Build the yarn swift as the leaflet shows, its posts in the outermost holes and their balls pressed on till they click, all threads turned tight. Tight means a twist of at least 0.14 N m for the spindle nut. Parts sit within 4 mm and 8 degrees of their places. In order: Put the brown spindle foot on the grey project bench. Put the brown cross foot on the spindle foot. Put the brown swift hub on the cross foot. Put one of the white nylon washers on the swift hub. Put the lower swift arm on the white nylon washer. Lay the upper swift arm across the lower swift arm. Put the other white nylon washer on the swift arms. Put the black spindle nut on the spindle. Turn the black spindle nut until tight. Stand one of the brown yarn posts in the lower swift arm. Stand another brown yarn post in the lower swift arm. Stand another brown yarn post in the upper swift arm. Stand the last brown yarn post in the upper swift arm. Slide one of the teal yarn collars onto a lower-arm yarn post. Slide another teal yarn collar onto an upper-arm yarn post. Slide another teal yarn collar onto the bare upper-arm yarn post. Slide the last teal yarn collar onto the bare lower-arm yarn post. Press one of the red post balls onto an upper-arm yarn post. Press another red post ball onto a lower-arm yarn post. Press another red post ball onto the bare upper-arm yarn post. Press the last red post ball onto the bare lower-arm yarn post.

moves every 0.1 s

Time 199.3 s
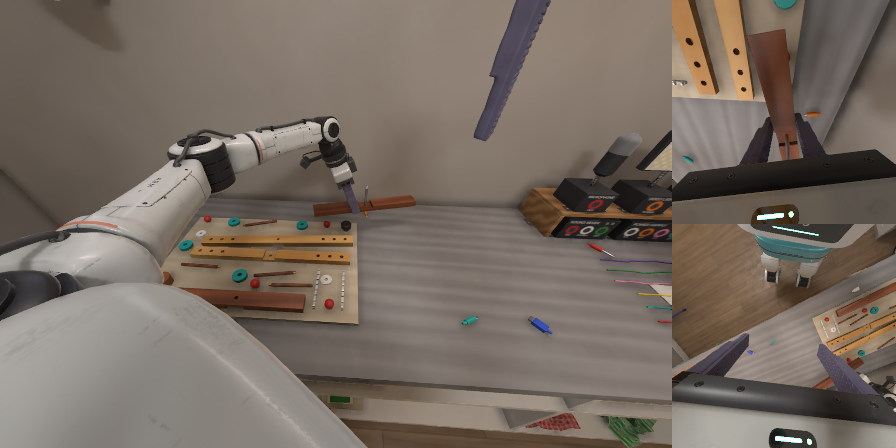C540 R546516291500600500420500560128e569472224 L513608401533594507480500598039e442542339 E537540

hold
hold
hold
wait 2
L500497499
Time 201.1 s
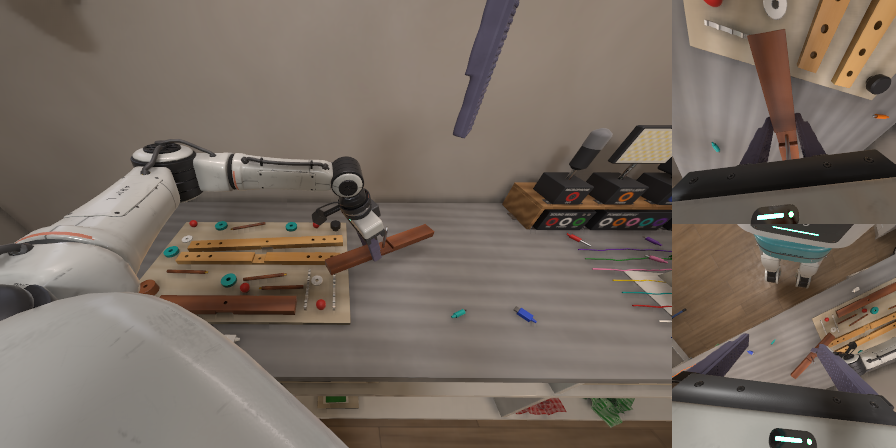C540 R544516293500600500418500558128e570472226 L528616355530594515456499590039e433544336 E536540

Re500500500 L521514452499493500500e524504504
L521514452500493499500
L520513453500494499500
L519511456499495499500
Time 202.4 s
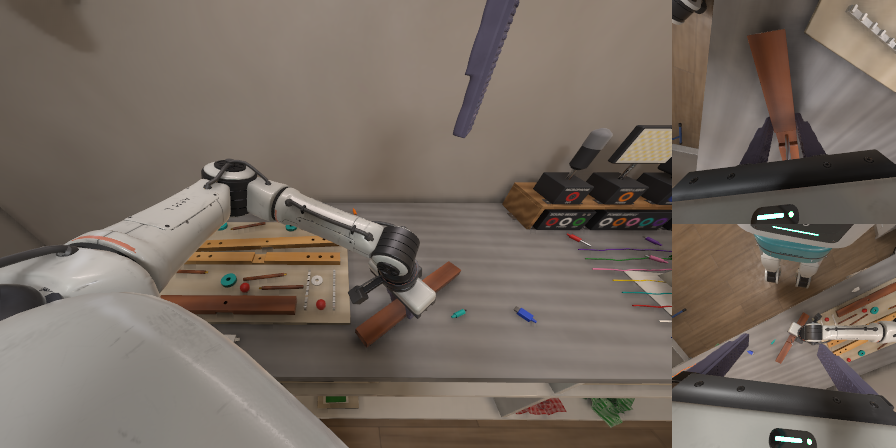C540 R544516293500600500418500558128e570472226 L543626323528594519443500582039e455551337 E536540

L500505500500499499500
L500510500e502502499
L500511500501500499500
L501508500
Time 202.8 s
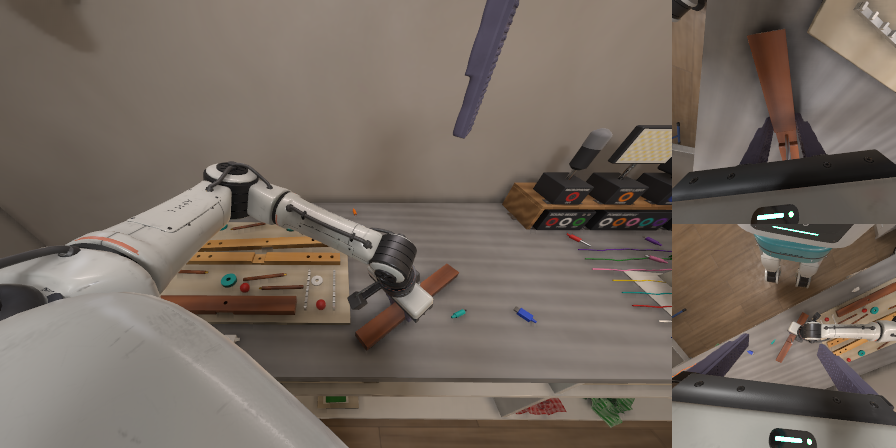C540 R544516293500600500418500558128e570472226 L543630324528594520443500582039e455552337 E536540

hold
L500501500
hold
hold
L500501500500500500513
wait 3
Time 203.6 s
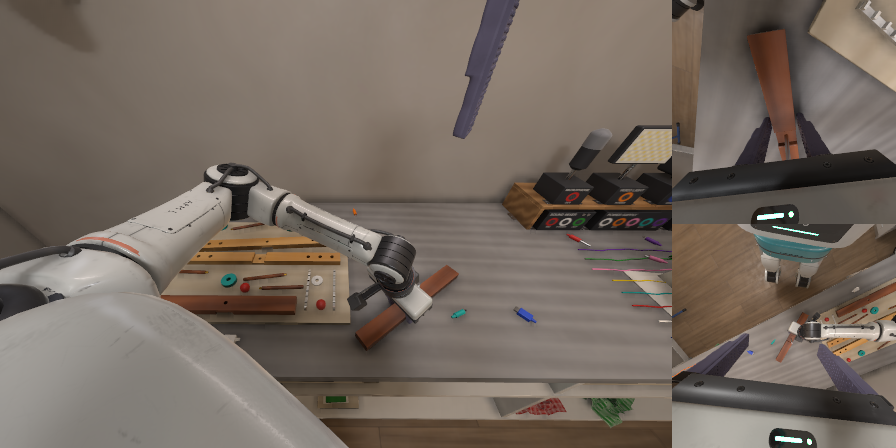C540 R544516293500600500418500558128e570472226 L543631324528594520443500582052e455553337 E536540

hold
hold
L500495499
L500484499
L493474502500501501500
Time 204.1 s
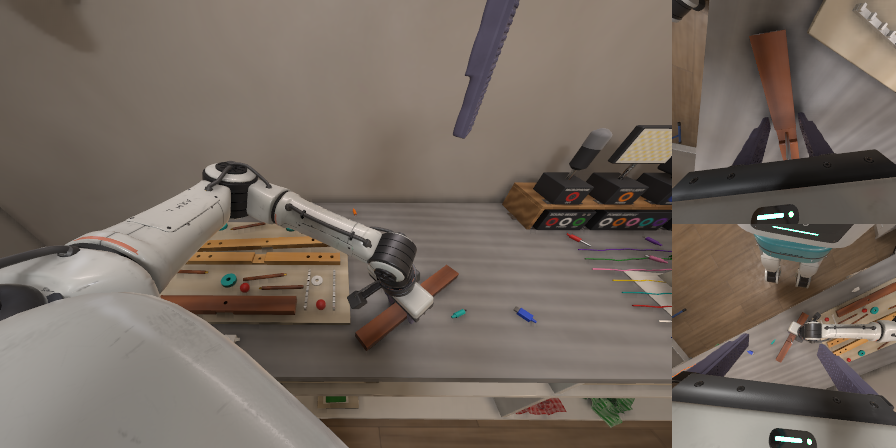C540 R544516293500600500418500558128e570472226 L543627323529594520443500582052e454552337 E536540

L480473506500503502500
L466480510500505503500
L455491512499506505500
L449497512499507506500
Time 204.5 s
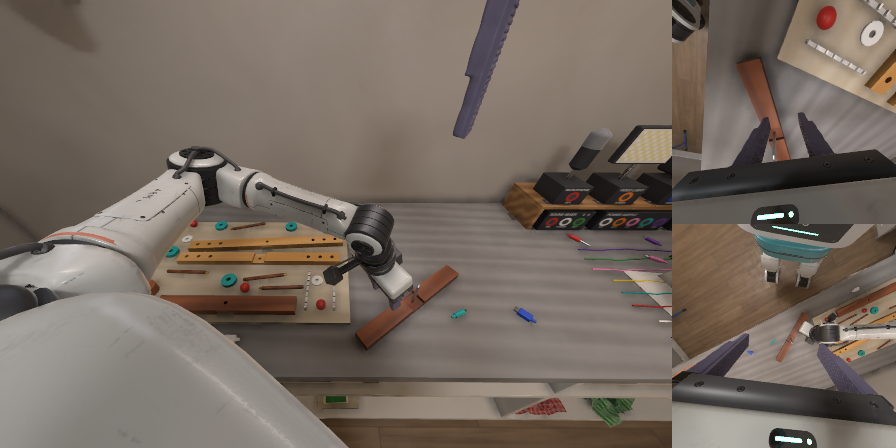C540 R544516293500600500418500558128e570472226 L529619327525595518448498586052e441546337 E536540

L447499511499507505500e451488491
L446500509499507505500
L446499508499508506500
L446500506499508506500
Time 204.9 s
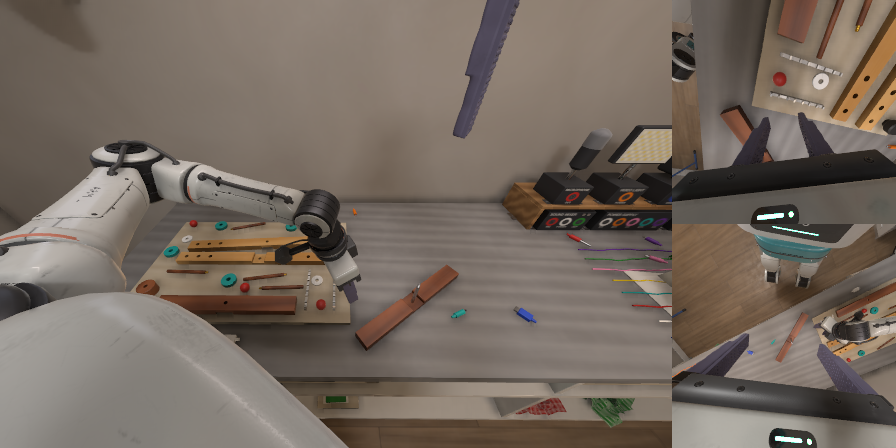C540 R544516293500600500418500558128e570472226 L505618331520597514459496591052e418542331 E536540

L446500504499507505500
L445499502499507505500
L445499500498507505500
L446499499498508505500
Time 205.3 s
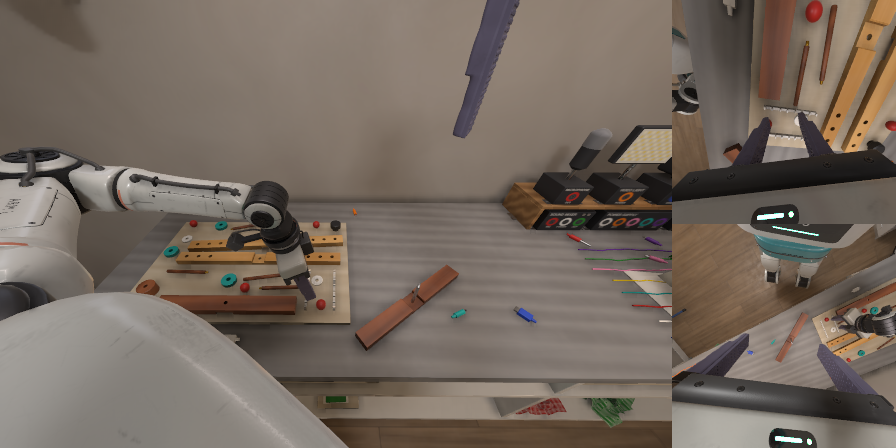C540 R544516293500600500418500558128e570472226 L481618332515598510470495595052e397540318 E536540

L446499498499508506500
L446499496499508506500
L446500494498507505500
L446499493498508505500e473498455
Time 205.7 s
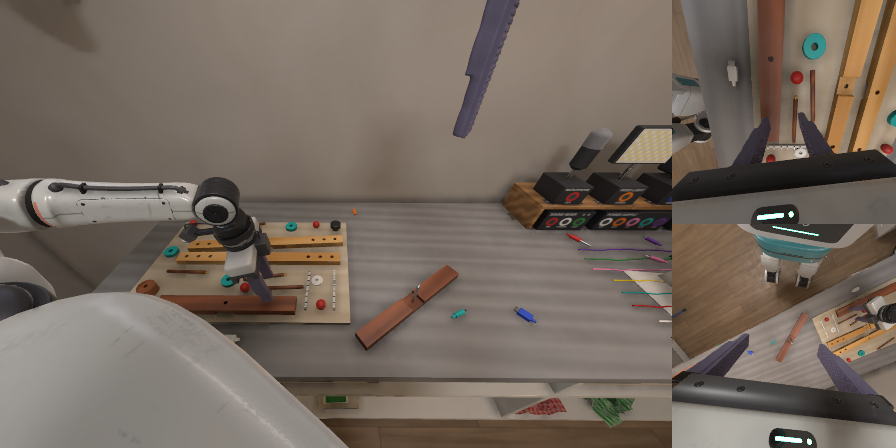C540 R544516293500600500418500558128e570472226 L457618330509599506482495598052e382538299 E536540

L446499491498508505500e478499454
L447499490497508504500
L449499489497508504500
L456499490498507504500
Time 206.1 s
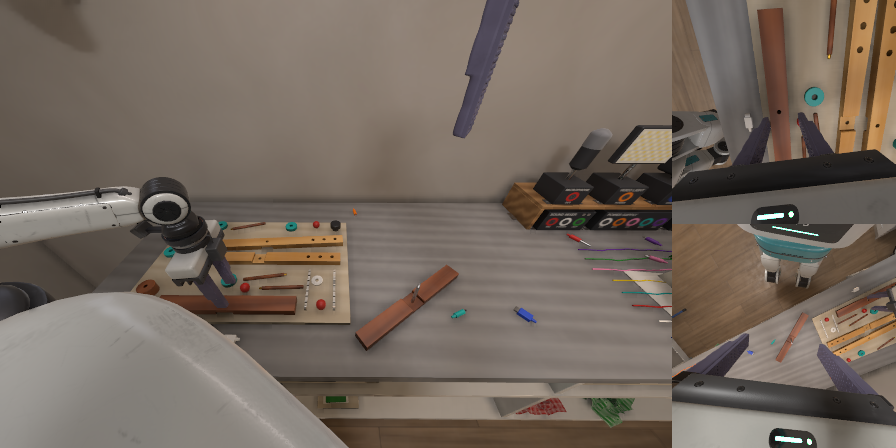C540 R544516293500600500418500558128e570472226 L436617326504600502492498600052e374536278 E536540

L468499492499505504500
L481501495499503503500
L493503498
L500504500
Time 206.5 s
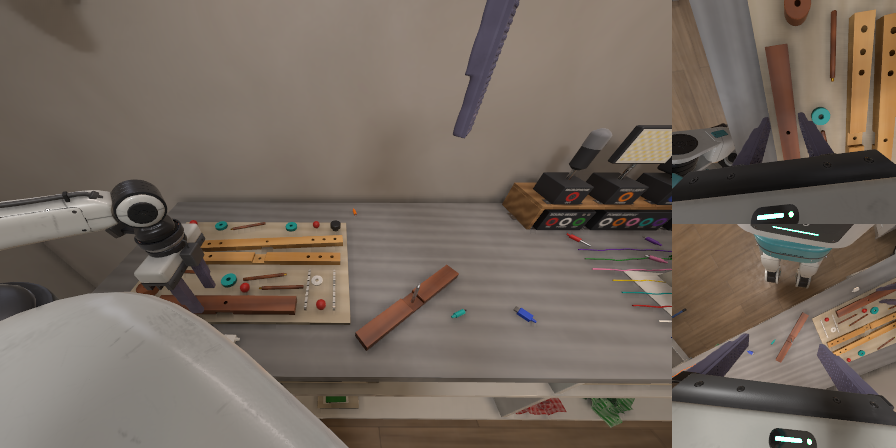C539 R544516293500600500418500558128e570472226 L424617323500600500499500600052e373534271 E536540

L501503500500500500500e500504501
hold
hold
hold
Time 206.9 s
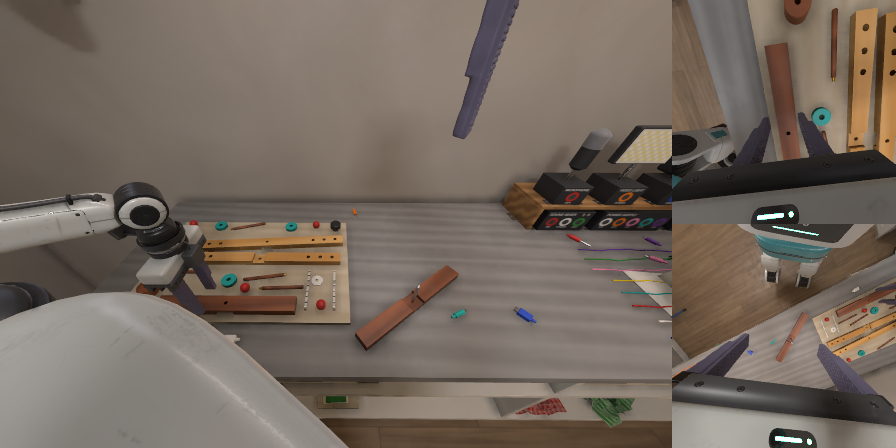C540 R544516293500600500418500558128e570472226 L425618323500600500499500600052e373535271 E536540

L502508502
L502516503500501500500
L502519502
L501518501
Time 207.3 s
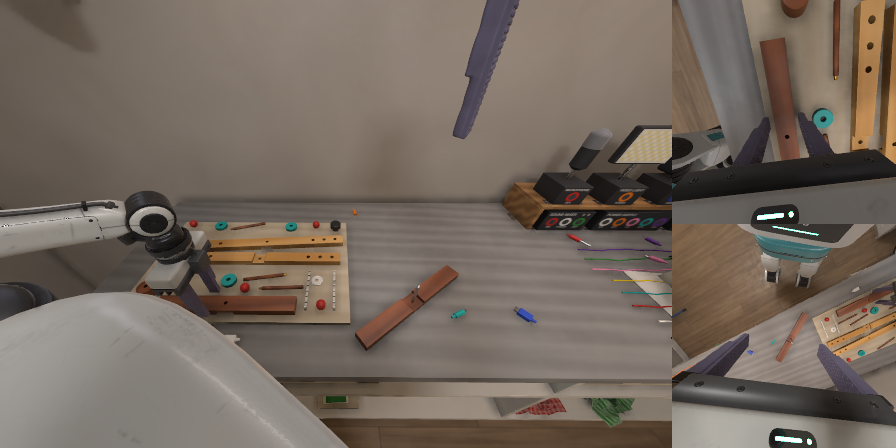C540 R544516293500600500418500558128e570472226 L425624324500600500500500600052e373535274 E536540

L500514501
L500510500
hold
L500501500
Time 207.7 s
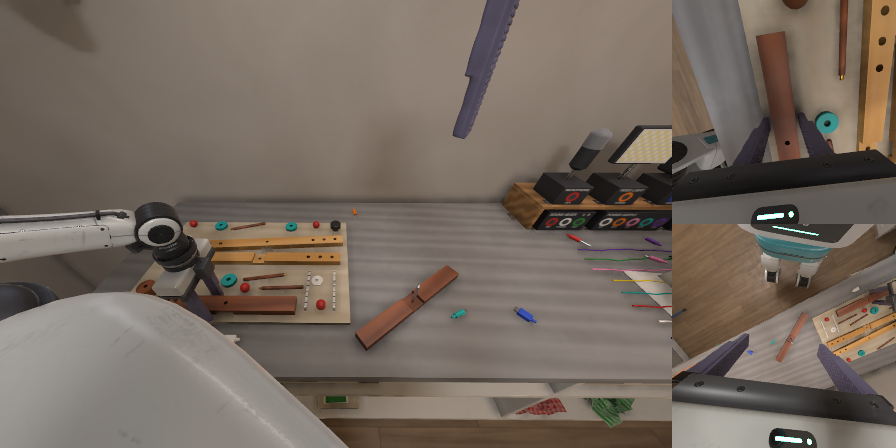C540 R544516293500600500418500558128e570472226 L425629324500600500500500600052e374535276 E536540

hold
L500500500500500500460
L500500500500500500460
L500500500500500500460
hold
L500500500500500500460
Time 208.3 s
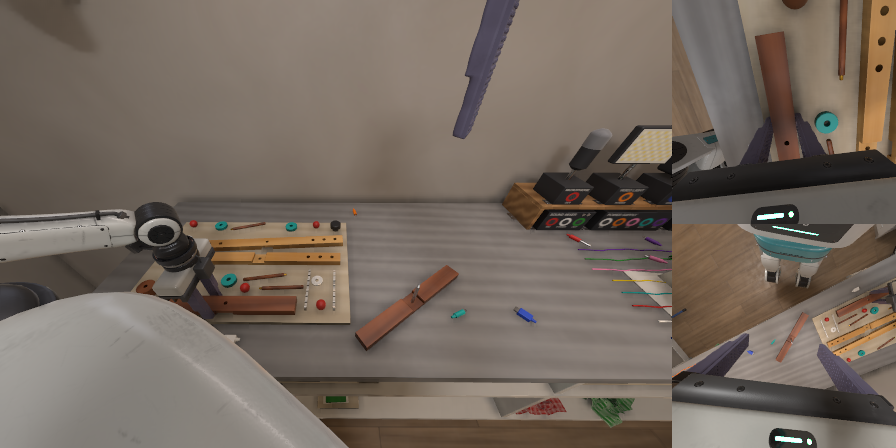C540 R544516293500600500418500558128e570472226 L425629324500600500500500600039e374535276 E536540

L500500500500500500490
L500500500500500500490
L500500500500500500490
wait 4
L500488500
L503475500e499503493
L515469501500503500500e501505503
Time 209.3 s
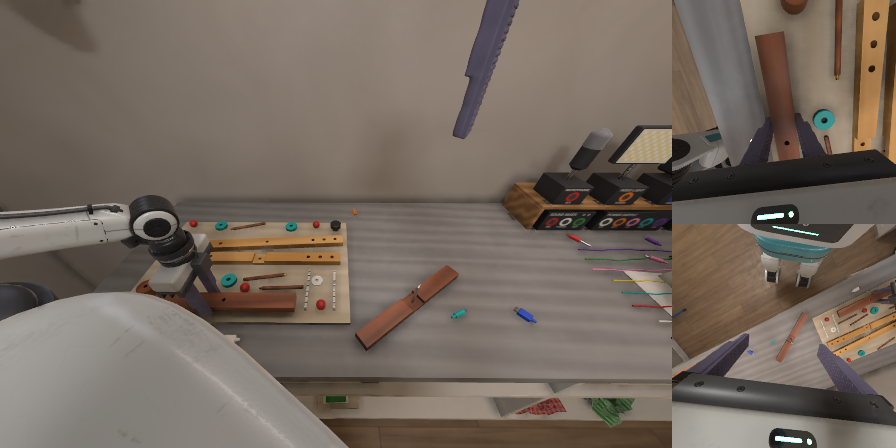C540 R544516293500600500418500558128e570472226 L426623324500600500500500600039e373535274 E536540

L529471503500507500500e506505522
L542480505499510500500e511505540
L550490506499512500500
L554495505500513500500
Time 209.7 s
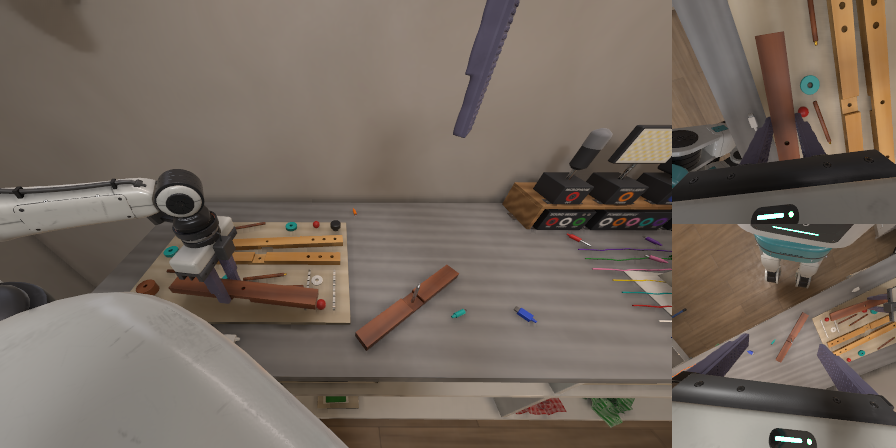C540 R544516293500600500418500558128e570472226 L443614326499600500514501599039e378537291 E536540

L555496505500512499500
L554496505500512499500
L554495506500512499500
L553495506500512499500
